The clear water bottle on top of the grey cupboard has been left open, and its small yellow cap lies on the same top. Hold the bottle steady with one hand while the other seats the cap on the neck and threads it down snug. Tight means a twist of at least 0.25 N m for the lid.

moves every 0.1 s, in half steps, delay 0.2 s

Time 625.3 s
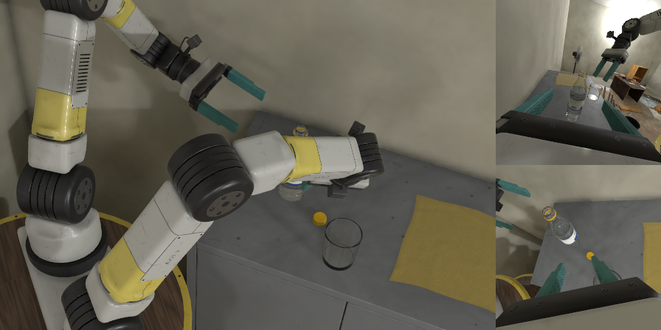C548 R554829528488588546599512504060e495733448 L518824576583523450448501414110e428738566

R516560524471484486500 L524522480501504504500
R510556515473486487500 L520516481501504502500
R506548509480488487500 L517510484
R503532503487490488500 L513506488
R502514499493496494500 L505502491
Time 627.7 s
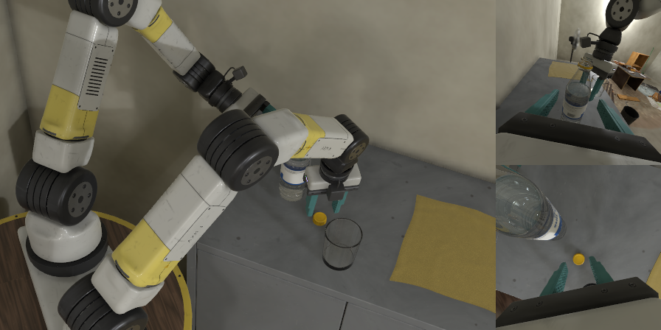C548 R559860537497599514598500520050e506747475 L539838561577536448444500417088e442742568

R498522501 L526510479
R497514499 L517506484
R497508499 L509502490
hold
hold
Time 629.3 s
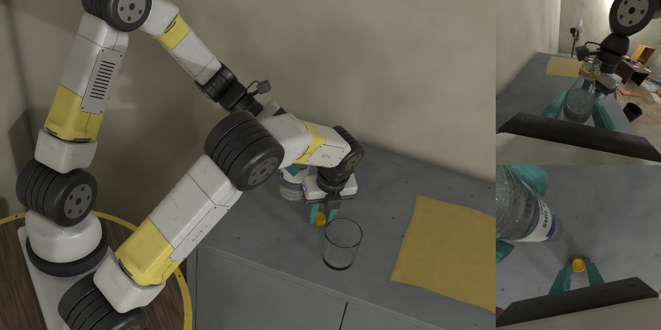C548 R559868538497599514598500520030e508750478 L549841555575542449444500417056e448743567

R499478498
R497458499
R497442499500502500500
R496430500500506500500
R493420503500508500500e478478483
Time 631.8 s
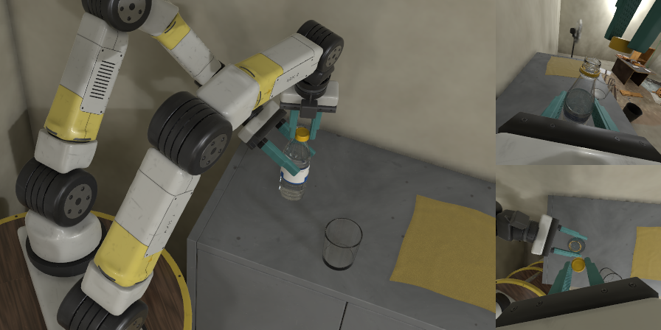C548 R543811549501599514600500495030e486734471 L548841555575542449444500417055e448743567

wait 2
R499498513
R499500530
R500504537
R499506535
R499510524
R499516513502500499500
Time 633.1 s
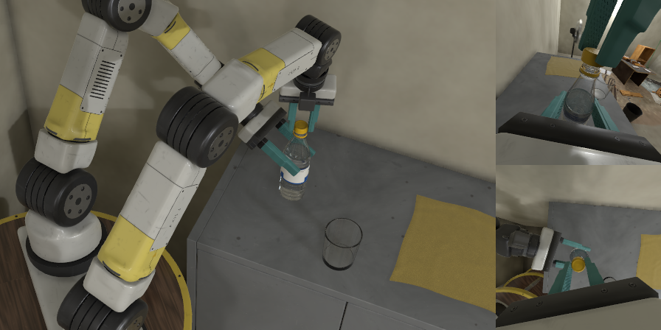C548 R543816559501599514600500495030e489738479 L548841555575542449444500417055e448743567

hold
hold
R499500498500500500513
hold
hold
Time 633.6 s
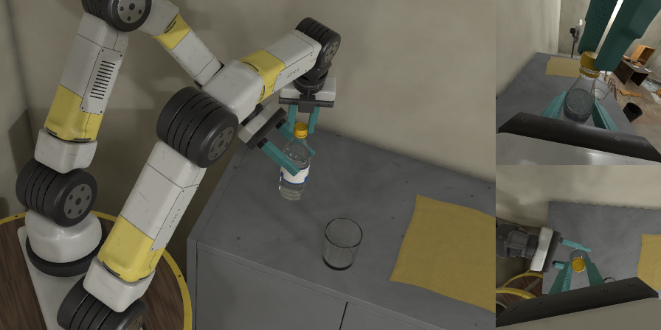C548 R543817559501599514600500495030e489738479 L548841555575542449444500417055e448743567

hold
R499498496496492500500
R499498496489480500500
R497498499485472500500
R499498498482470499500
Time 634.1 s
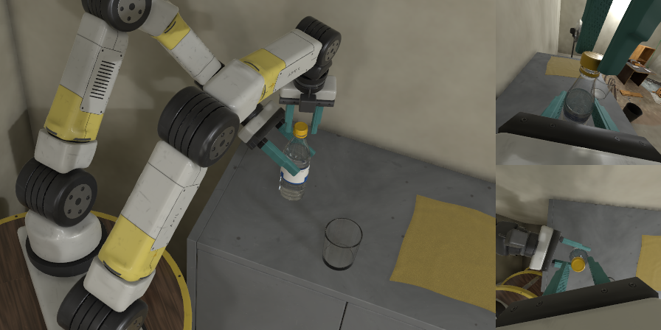C548 R544817559500599511600500500043e490739480 L548841555575542449444500417055e448743567

R499498498486452497500
R499498498493422499500
R499498496497404499500
R499500496500398500500e525508488
R499498496500396500500
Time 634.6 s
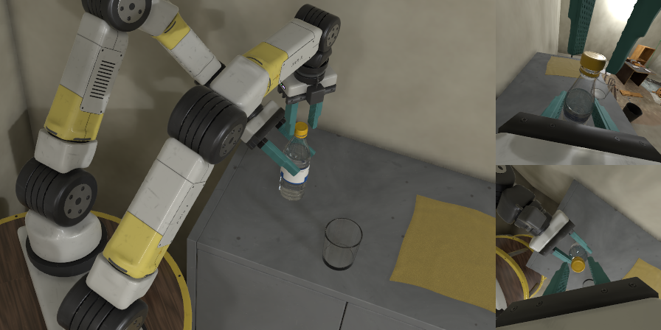C548 R544817559500600500587500550043e493744486 L548841555575542449444500417055e448743567

R499498496500396500500
R497498499501398502500
R499500498501398502500
R500500496500396500500
R499498496500396500500
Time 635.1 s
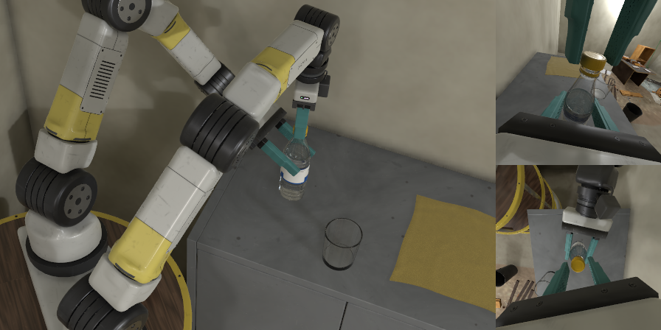C548 R543817559500600500505500600043e498745483 L548841555575542449444500417055e448743567

R497498497500398500500
R499498496500398500500
R499498496500396500500
R499500498500396500500e527516491
R499500498500398500500
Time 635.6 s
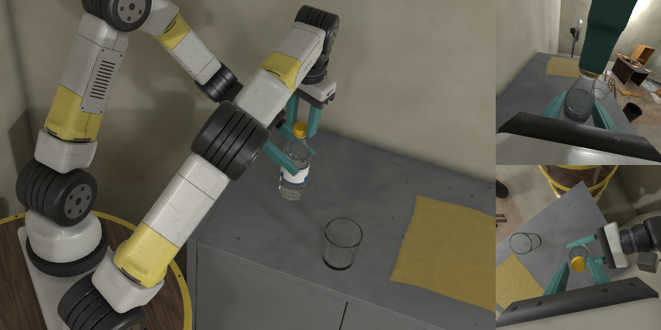C548 R544817559500600500419500559043e503747480 L548842555575542449444500417055e448743567

R499498496500398500500
R497498497500396500500
R499500498500396500500
R499500498500398500500
R499498496500398500500
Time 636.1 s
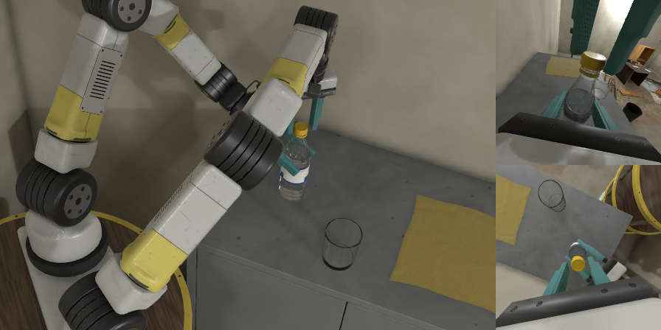C548 R543817559500600500407500464043e508750478 L548842555575542449444500417055e448743567

R499498496500396500500
R499498496500396500500
R499498496500398500500e526522494
R497500499500398500500
R499500498500398500500
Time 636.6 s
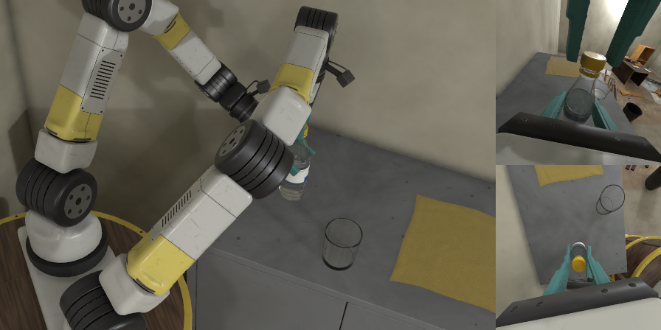C548 R544817559500600500479500402043e513753476 L548842555575542449444500417055e448743567

R499498496500396500500
R497498497500420500500
R497498497500464500500
hold
R499500498
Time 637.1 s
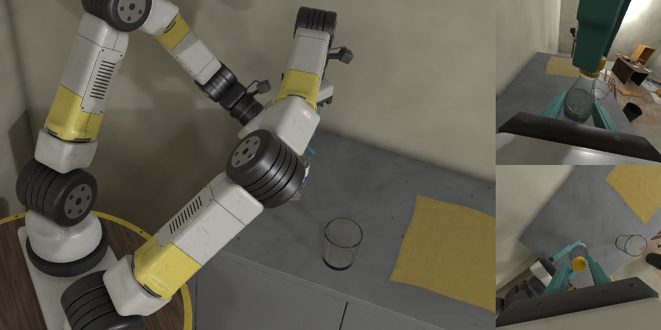C548 R543817559500600500559500420043e518757475 L548842555575542449444500417055e448743567

R499500498500500500500
hold
hold
R499498496502500499492
hold
R499498496500500500492
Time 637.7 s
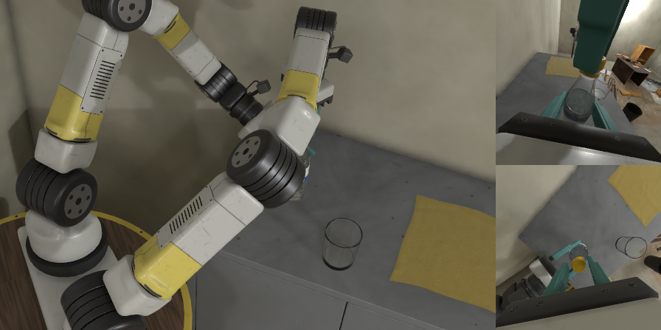C548 R543817559500600500560500420043e518758475 L548842555575542449444500417055e448743567

hold
hold
R499498498500500500492
hold
R499500496500500500492
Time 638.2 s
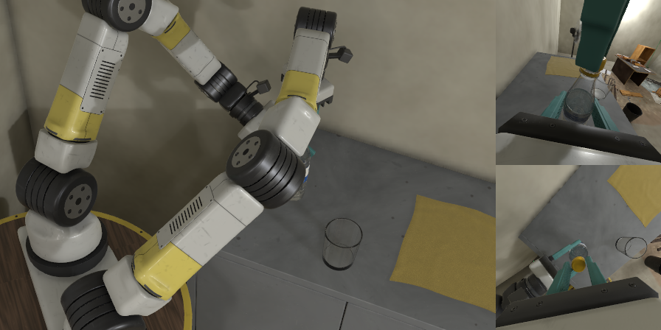C548 R544817559500600500561500420035e518757475 L548842555575542449444500417055e448743567

hold
R499500496500500500492
hold
R499500498500500500492
R499500498500516500500
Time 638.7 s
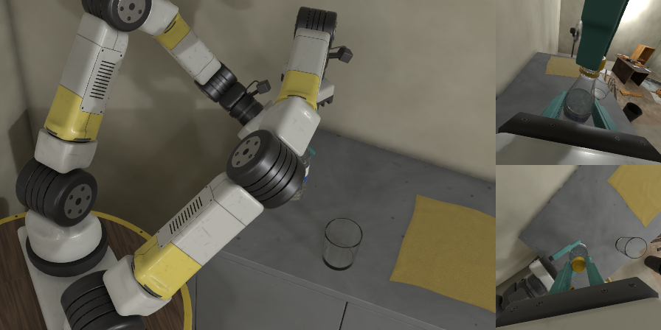C548 R544817559500600500561500420031e518757475 L548842555575542449444500417055e448743567

R497500497500544500500
R497500497502572499500
R497500497502594499500
R499502498500604500500e490494508
R497502499500606500500
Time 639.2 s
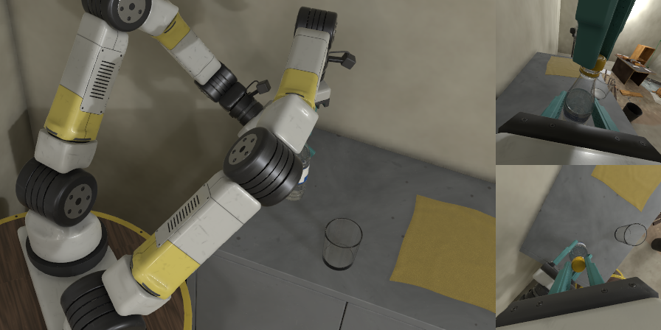C548 R544817559500600500533500406031e516756475 L548842555575542449444500417055e448743567

R499502498500608500500
R497502499502610499500
R499502498502610499500
R499502498502608499500
R499502498500608500500
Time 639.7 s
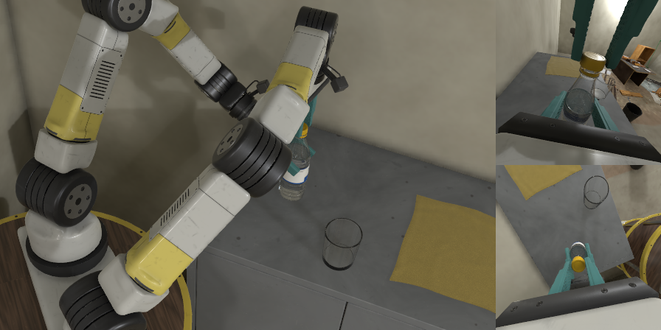C548 R544817559500600500436500423031e511752477 L548842555575542449444500417055e448743567

R497502499500608500500
R499502498502608499500
R499502498502608499500e488496509
R499502498500608500500e491498510
R499502498500608500500
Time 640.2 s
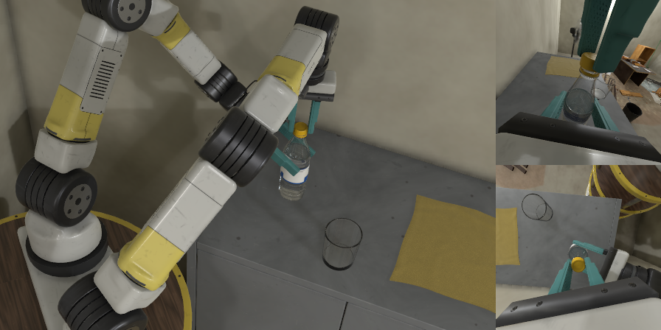C548 R543817559500600500401500516031e505748479 L548842555575542449444500417055e448743567

R499502498500610500500
R499502498499610498500
R499502498499608498500
R501502497500608500500
R501502497500608500500
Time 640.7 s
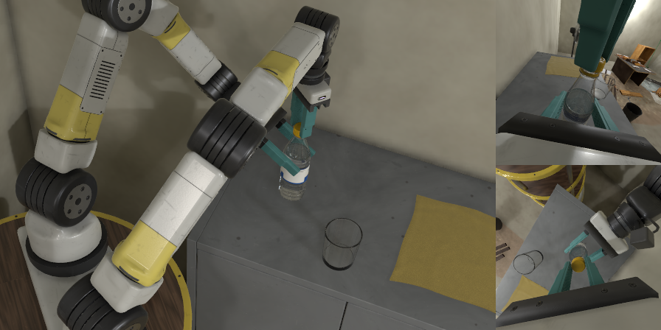C548 R543817559500600500465500594031e501746481 L548842555575542449444500417055e448743567

R501502497500608500500
R499502496499602498500
R499502496499588498500
R500502496500576500500
R500500496500568500500e499504507
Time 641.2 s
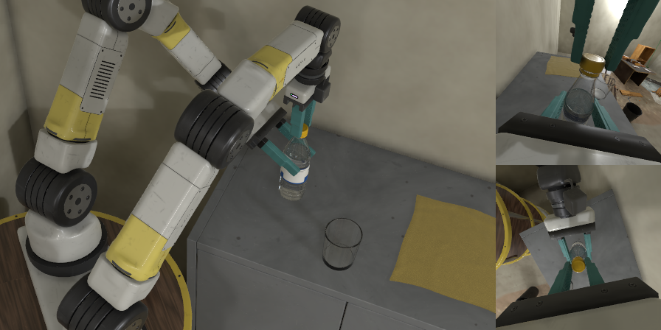C548 R543818559500600500561500579031e495745485 L548842555575542449444500417055e448743567

R500502496500560500500
R500500496500550500500
R499500498500540500500
R499500498501530497500
R499500498501520497500
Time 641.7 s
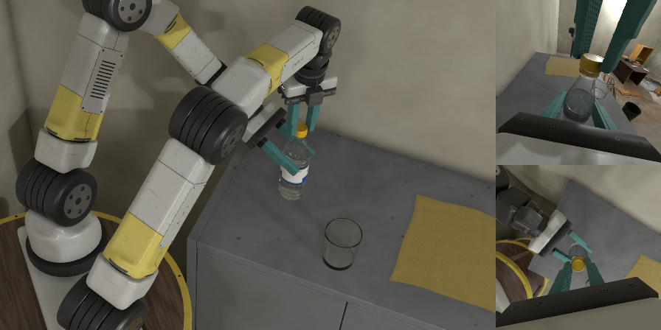C548 R543818559499600500595501532031e493744486 L548842555575542448443500418054e448744567

hold
R501500497
hold
hold
R501500497500504500529 L500498496500496500537
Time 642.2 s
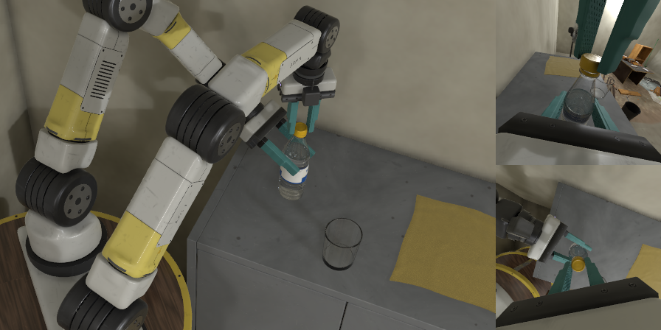C548 R543818559500600500598500520031e492744486 L548842555574542448442500418055e448744567

hold
hold
hold
hold
hold
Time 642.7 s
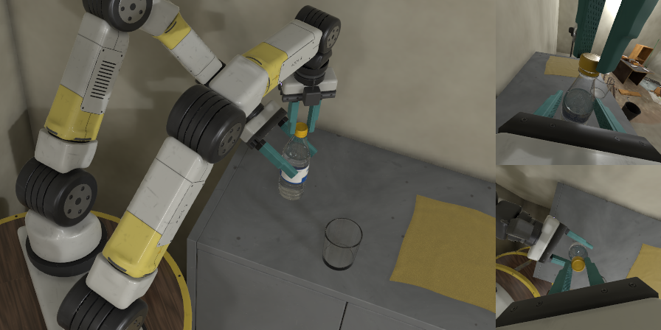C548 R544818559500600500598500519030e493744487 L548842555574542448443500418082e448744567

hold
hold
R499486496502500499500 L489492504
R496466495504500499500 L472484516
R495446493508500493500 L455474527
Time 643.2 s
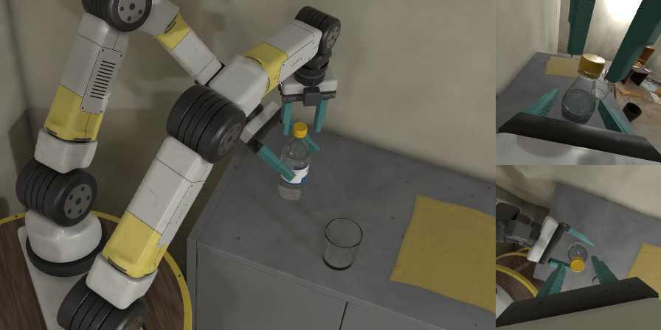C548 R544818559500600500598500518060e492744487 L549842555575542449444500417092e448743567

R494432491517500484500 L445468535
R490426485523500482500 L438464540
R484426481525500481500 L436462539
R483434479523500482500 L439466537
R481446475521500483500 L451472533
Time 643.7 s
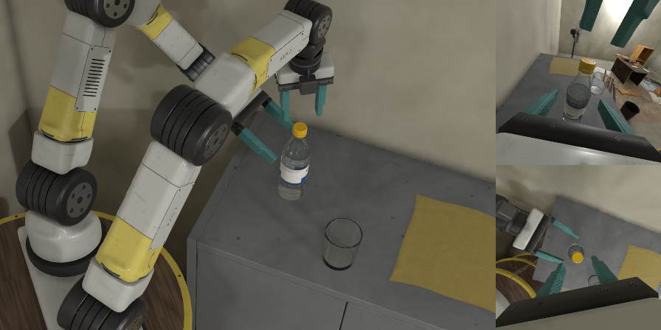C548 R542803557509599512598489517060e485736476 L536835564575542449444500417092e439739564

R486464480514500488500 L468480522
L485490506
R499498496
hold
hold
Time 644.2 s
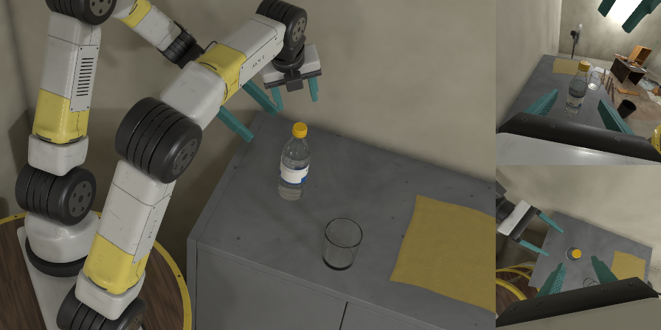C548 R539791553522594527596474514060e475728461 L525828571575542449444500417092e433736561

hold
hold
hold
hold
hold
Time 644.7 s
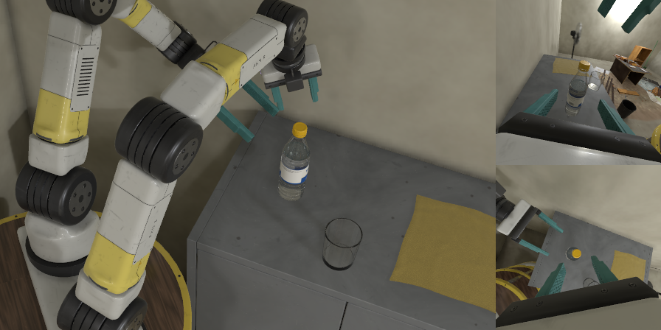C548 R539791553521594527596474514060e476728461 L525828571575542449444500417092e433736561

hold
hold
hold
hold
hold
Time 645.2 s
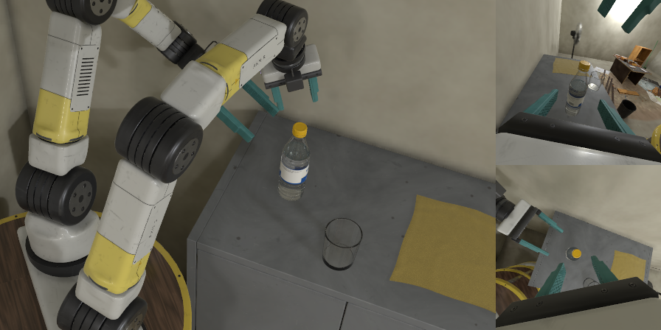C548 R539791553521594527596474514060e476728461 L525828571575542449444500417092e433736561

done
